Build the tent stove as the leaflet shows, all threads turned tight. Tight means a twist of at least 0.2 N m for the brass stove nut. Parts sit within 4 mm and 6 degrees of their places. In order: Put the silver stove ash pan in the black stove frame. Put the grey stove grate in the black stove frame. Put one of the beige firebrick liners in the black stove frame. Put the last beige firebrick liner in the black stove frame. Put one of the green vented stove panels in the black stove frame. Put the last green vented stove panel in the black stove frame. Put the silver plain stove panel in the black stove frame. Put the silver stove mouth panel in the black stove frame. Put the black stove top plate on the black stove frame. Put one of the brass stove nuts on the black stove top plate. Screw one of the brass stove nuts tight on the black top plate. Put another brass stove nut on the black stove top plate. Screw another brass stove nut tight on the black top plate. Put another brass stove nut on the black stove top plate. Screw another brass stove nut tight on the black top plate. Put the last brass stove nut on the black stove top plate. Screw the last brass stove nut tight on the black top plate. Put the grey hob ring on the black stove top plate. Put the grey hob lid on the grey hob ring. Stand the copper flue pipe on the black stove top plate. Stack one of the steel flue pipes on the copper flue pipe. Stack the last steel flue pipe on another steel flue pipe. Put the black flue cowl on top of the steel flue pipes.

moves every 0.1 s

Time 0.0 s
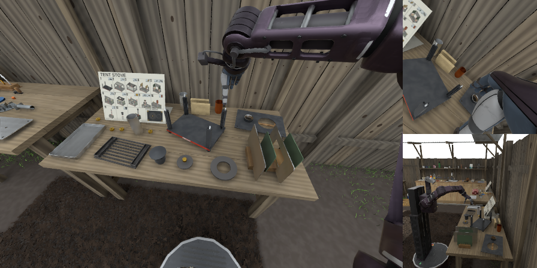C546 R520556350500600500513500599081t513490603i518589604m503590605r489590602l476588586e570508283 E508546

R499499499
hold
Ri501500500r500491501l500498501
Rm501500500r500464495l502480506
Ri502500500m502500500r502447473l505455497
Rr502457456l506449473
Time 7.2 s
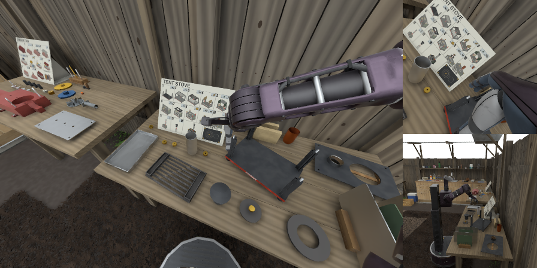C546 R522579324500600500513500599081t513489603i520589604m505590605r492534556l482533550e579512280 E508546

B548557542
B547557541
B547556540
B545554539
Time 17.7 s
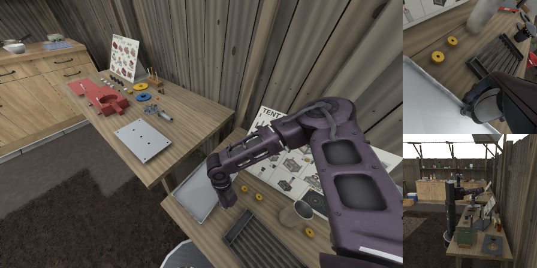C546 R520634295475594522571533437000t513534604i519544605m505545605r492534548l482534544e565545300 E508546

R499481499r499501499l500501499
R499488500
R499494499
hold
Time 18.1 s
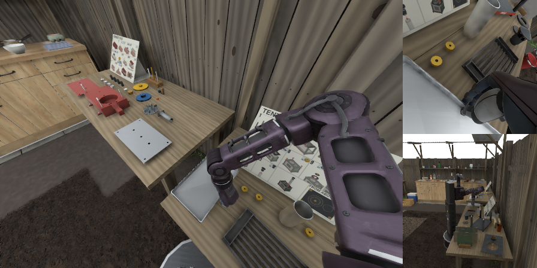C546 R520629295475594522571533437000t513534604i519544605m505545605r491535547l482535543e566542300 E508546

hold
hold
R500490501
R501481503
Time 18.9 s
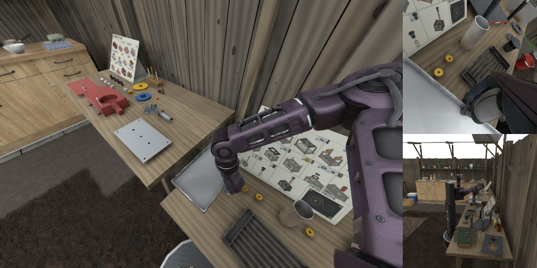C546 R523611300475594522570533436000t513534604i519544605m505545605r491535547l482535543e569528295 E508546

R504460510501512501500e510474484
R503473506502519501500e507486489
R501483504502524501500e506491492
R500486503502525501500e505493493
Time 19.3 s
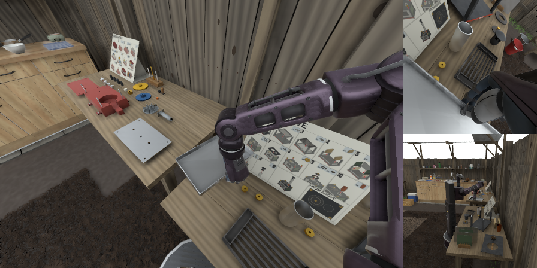C546 R524601302480594528555534424000t513534604i519544605m505545605r491535547l482535543e572521290 E508546

R500487502501526501500e505494494
R500488502501526501500e504494494
R500488503502525500500
R499488502502525500500
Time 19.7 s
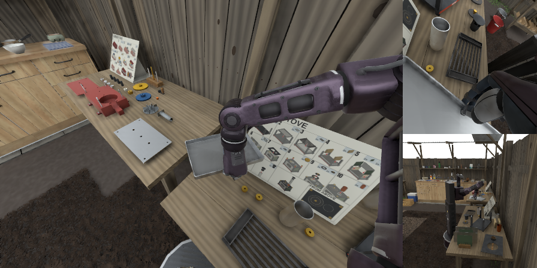C546 R525597304491594533525535410000t513534604i519544605m505545605r491535547l482535543e574518288 E508546

R499489502502525500500
R499489502502525500500e503493494
R500489502502525500500e502491493
R500488502502524500500e505495493
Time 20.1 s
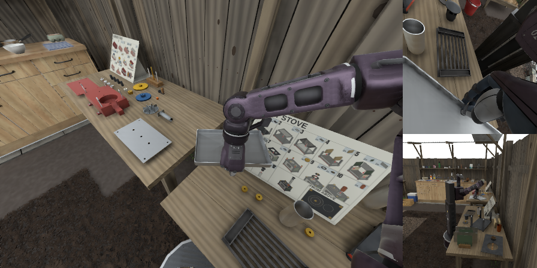C546 R526593305505594535490535407000t512534604i519544605m505545605r491535547l482535543e575516286 E508546

R499488502502525500500e506498494
R499487503502525500500e504495493
R499487503502525499500e502491493
R500487503502525499500e501490492
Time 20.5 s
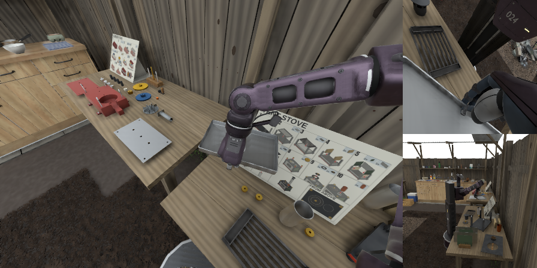C546 R526589306515593533464536414000t513534604i519544605m505545605r491535547l482535543e577514283 E508546

R500486503502523499500e501490492
R500486503502521499500e501490491
R500487503501517499500
R500490502501512499500
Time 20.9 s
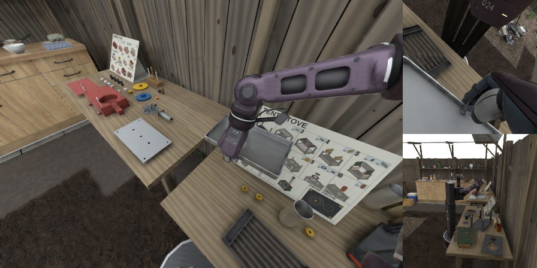C546 R527584308525593526439536429000t513534604i519544605m505545605r491535547l482535543e578511280 E508546

R500493501501506499500
hold
hold
hold
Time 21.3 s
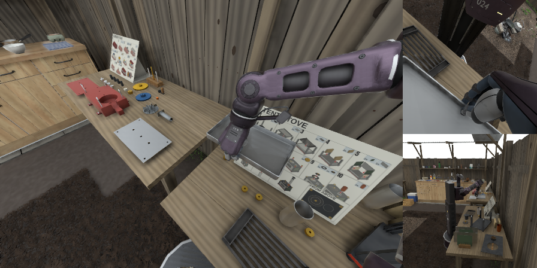C546 R527583308526593526437536431000t513534604i519544605m505545605r491535547l482535543e579511280 E508546

B499498499
B495492495
B490484490
B484475484
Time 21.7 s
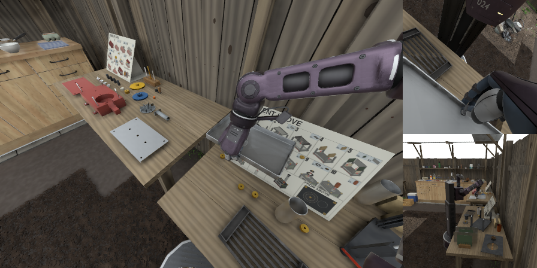C546 R528583308526593526437537431000t512534604i519544605m505545605r491535547l482535543e578510280 E508546

B479467478
B474460474
B470454470
B467450467
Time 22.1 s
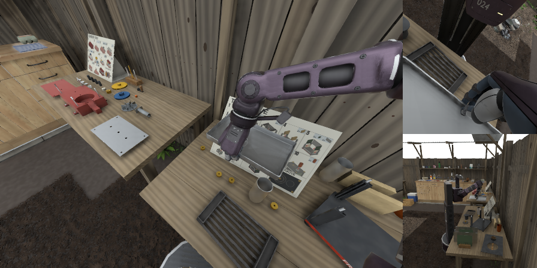C546 R527583308526593526437536431000t512534604i519544605m505545605r491535547l482535543e576510282 E508546

B464446464
B461442461
R499498498 B460441460
B461441461
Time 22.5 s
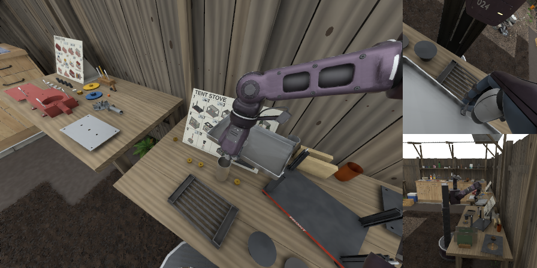C546 R527583308526593526437536431000t513534604i519544605m505545605r491535547l482535543e579511280 E508546

B461442462
B462443463
B465448465
B468451467
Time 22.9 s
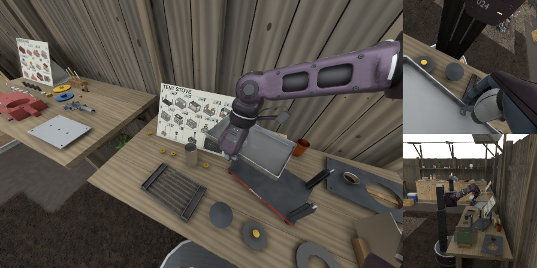C546 R527583308526593526437536431000t513534604i519544605m505545605r491535547l482535543e575511283 E508546

Ri495480488r500501500 B472457471
R498498500501500498500 B477463476
B481471481
B486479486
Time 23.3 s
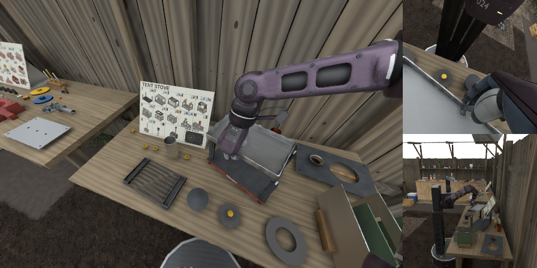C546 R527583309526593526437537431000t512534604i520543605m505545605r491536547l482535543e576510282 E508546

B492487492
hold
hold
hold
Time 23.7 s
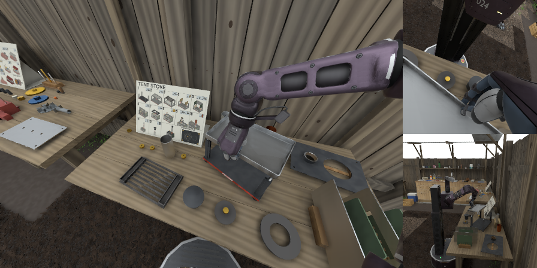C546 R527583308527593526437537431000t512534604i520543604m505545605r491536547l482535543e578510280 E508546

hold
hold
hold
hold
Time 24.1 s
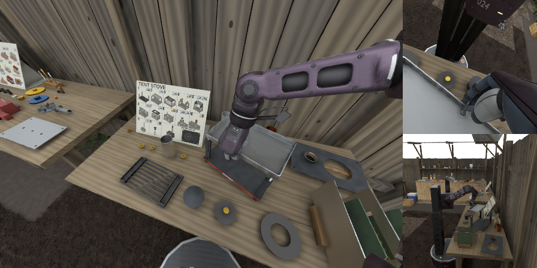C546 R527583308527593526437537431000t512534604i520543604m505545605r491536547l482535543e578510280 E508546

hold
R501504505
R505510512
R509519521501501500500
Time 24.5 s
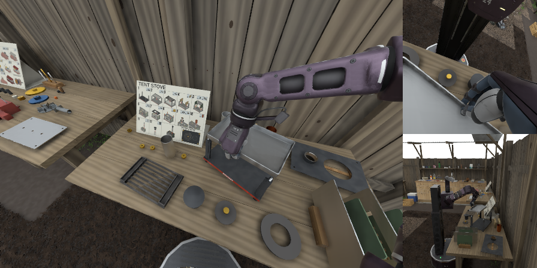C546 R529586312527593526437537431000t512534604i520543604m505545605r491536547l482535543e578512281 E508546

R511525526501502501500
R511528526501502502500e507531514
R509527522e506529512
R506521514e503521509
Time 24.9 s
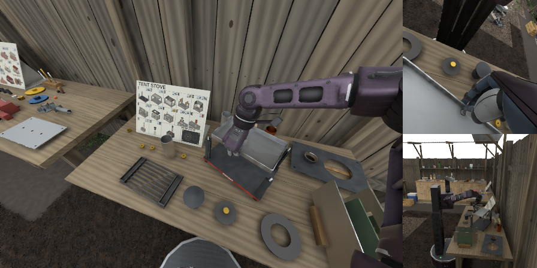C546 R533597321524594525435535433000t512534604i520543604m505545605r491536547l482535543e580523286 E508546

R502514506501500499500e499509505
R499506501e499503502
R499501499e499499500
Re500498499
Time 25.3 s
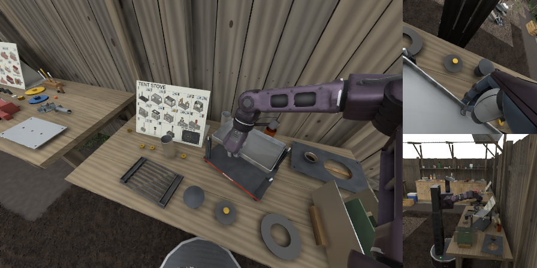C546 R534601322524594524435534432000t512534604i520543604m505545605r491536547l482535543e580526288 E508546

hold
hold
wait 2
R498497499
hold
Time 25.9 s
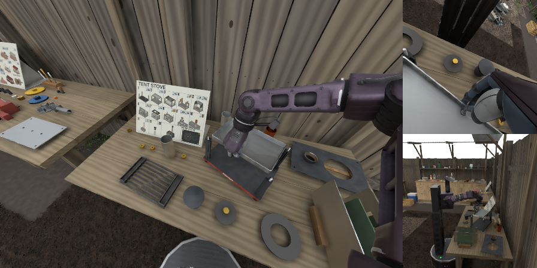C546 R534600322524594524435534433000t512534604i520543604m505545605r491536547l482535543e581526288 E508546

hold
R498498499
hold
hold
R499504499502501499500
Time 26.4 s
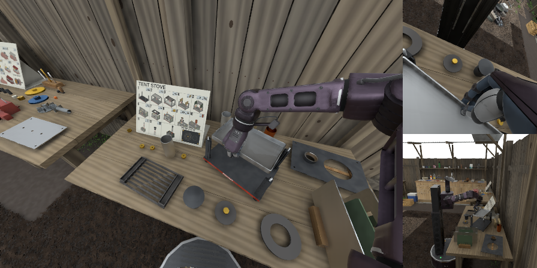C546 R533600322524594524435534433000t512534604i520543604m505545605r491536547l482535543e580526288 E508546

R499511499
R499517499
R499519499e504517504
R498525499e503520505
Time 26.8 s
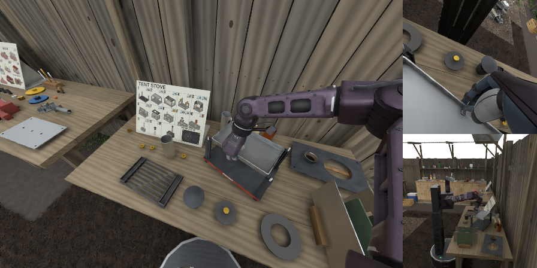C546 R533607322525594525434535433000t512534604i520543604m505545605r491536547l482535543e581530289 E508546

R499532499e499520507
R499537499e496520508
R499538499e496523508
R499538498e499528506
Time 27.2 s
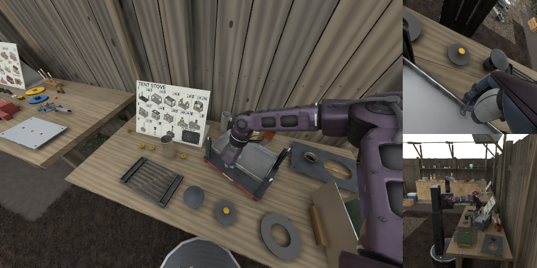C546 R533621322525594525434535433000t512534604i520543604m505545605r491536547l482535543e580540292 E508546

R499535499
R498528499
R498520499
R498512499
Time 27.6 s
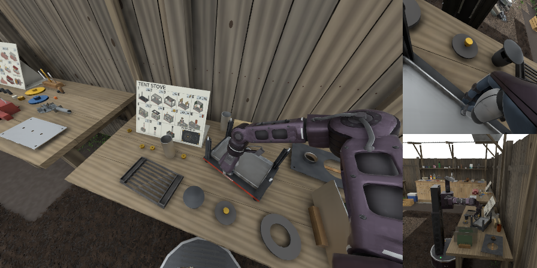C546 R533632322525594525434535433000t512534604i520543604m505545605r491536547l482535543e579549294 E508546

R499507499
R500503499
hold
Rt508539473i495481489m499482489
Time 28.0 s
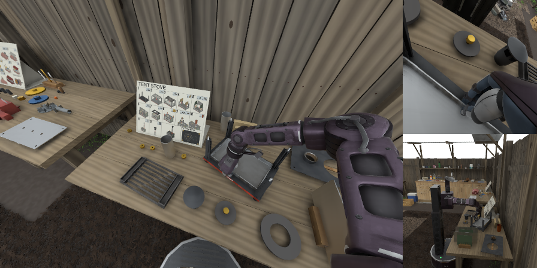C546 R533636322524594525434535433000t512534604i520543604m505545604r491536547l482535543e579551294 E508546

hold
hold
R499498500
R499497500
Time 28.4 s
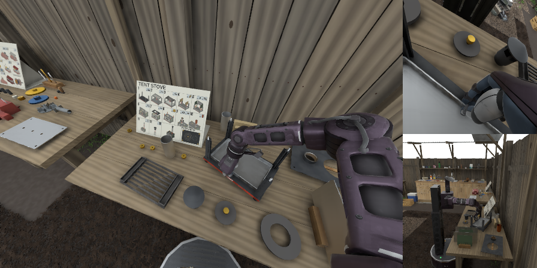C546 R533635322524594525434535433000t513534604i520543604m505545605r491536547l482535543e579551294 E508546

R500497501
R501497501502501500500
R500498500
R499500499
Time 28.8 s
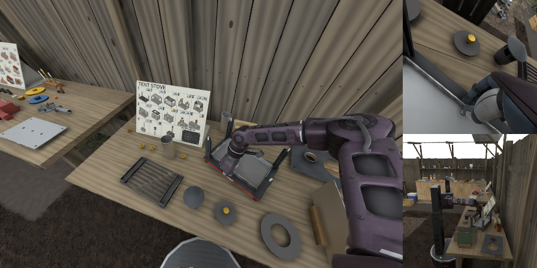C546 R534635323524594525433535434000t513534604i520544604m505545605r491536547l482535543e580551294 E508546

hold
hold
R499501499500500499500t505532482i496485492m499486492
Rt501512496i499495498m500495498
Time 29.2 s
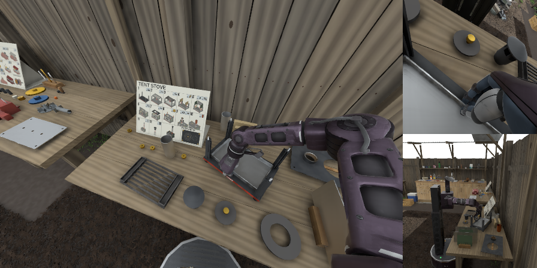C546 R534636323524594525433535434000t513533604i520543604m506545605r491536547l482535543e580551294 E508546

Rt500499500i500501500m500501500
Rt500497500i499503500m499503500
Rt500496499i500505500m500506500
Rt500492499i500511500m500510500r500500501l500499503
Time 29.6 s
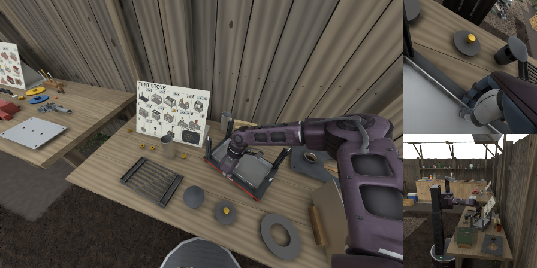C546 R534636323525594525434535434005t513529604i520546604m505548604r491536547l482535543e579551294 E508546

Rt500493500i500512501m500510501r500498505
Rt500496500i500513501m500509501r500499504l501498505
Ri500511502m500508502l500500503
Ri501510502r500500502l500500502
Ri501510502m501506502l500500501
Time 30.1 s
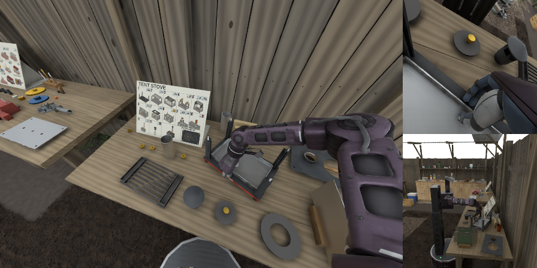C546 R534635323525593526434536434018t513524604i519554604m505555604r491534552l481533548e579551294 E508546

Ri502510503m501506503r500500502l501500501
Rr500500502l501500501
hold
R499498498t500488500i501524500m500519501l500500501
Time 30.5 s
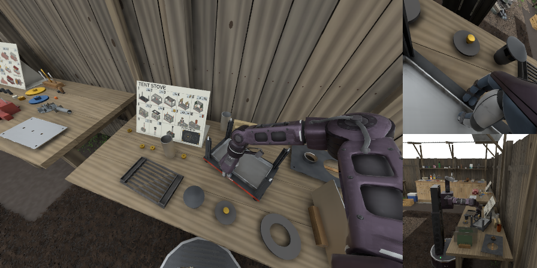C546 R534635323525593526434536434019t513524604i519554605m505556605r491534554l482533549e579550294 E508546

R499488498i501526500m500522501r500500501
R499479499i501525499m500521500e503485497
R499473500t500496500i500509499m500506499e504482496
R499467500i500492500m500493499e504479495
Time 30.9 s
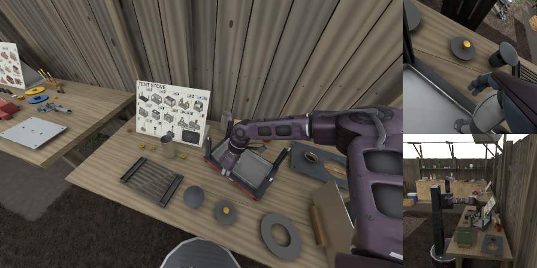C546 R534627323525593526434535434053t513512604i520580604m506577605r491534555l482533550e580546293 E508546

R499459499i500487501m500490500e505475493
R499458499m500492500
R499464499
R499478499
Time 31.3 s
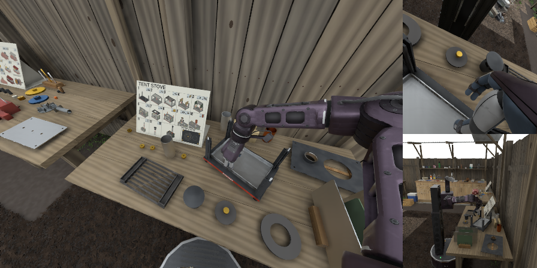C546 R534612323525593526434536434043t513512604i520568605m506567605r491534555l482533550e582537291 E508546

R499489500i500499500
hold
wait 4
R500500499
R500501499
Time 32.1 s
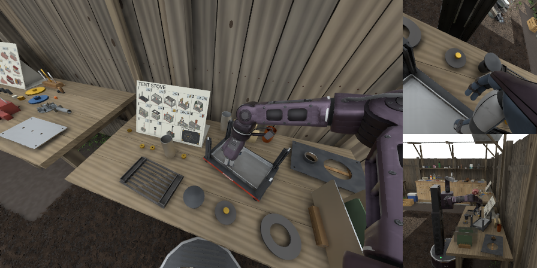C546 R534611323525594525434535434042t513512604i520567605m505567605r491534555l482533550e583536290 E508546

hold
hold
hold
B499502500
B497508500
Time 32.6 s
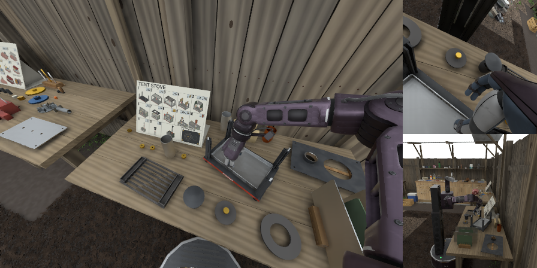C546 R534611323525594525434535434042t513512604i520567605m505567605r491534555l482533550e583536290 E508546

B493517500
R497499499500500500500 B489526500
B485535500
B481543500
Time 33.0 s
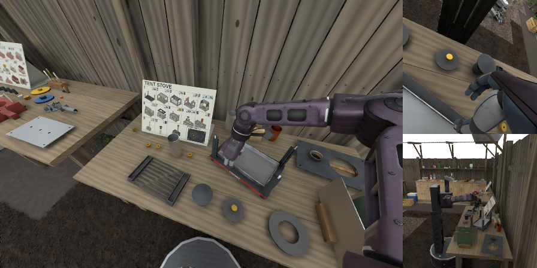C546 R533611322524594525433535434042t513512604i520567605m505567605r491534555l482533550e582536290 E508546

B478549500
B476555501
B475558501
B472563500
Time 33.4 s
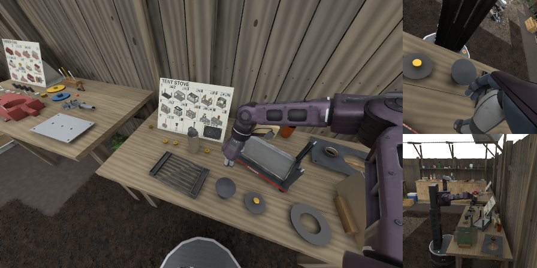C546 R534611323524594525433535434042t513512604i520567605m505567605r491534555l482533550e582536290 E508546

B471565500
B471566500
B472565501
B472564501
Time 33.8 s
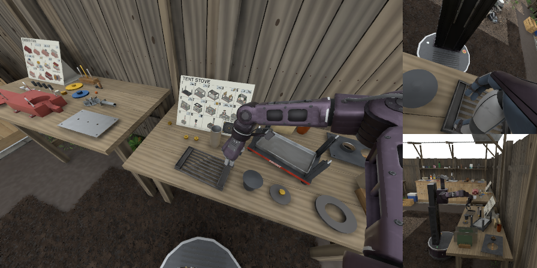C546 R534611323524594525433535434042t513512604i520567605m505567605r491534555l482533550e583536290 E508546

B474560500
B476556500
B478552500
B481544501
